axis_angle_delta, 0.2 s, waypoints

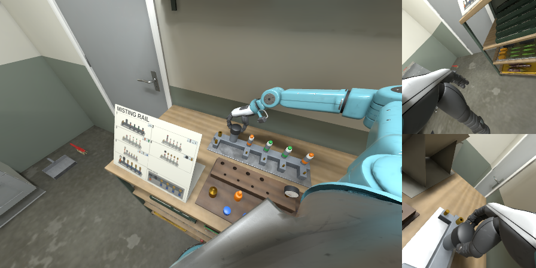R 455 -437 983, -1 0 -100, 90 43 -1, 45, tips 15 16 124, 24 76 125, 6 76 125. L 150 400 754, 0 0 -100, -100 0 0, 96, tips 15 12 123, 21 -106 124, 4 -106 125. Base. Head -30 46. Camera 116 -40 1439, 61 -35 -71, -50 -87 0

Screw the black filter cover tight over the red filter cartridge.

right position: -0.1 0.0 0.0; rotation: 0.00 -0.01 -1.00 32.1; gripper: 3.1; thumb: 0.3 2.7 -0.6; index: -0.2 -1.4 -0.3; middle: 0.1 -1.6 -0.5
left position: -0.1 0.0 0.0
base: 0.0 0.0 0.0
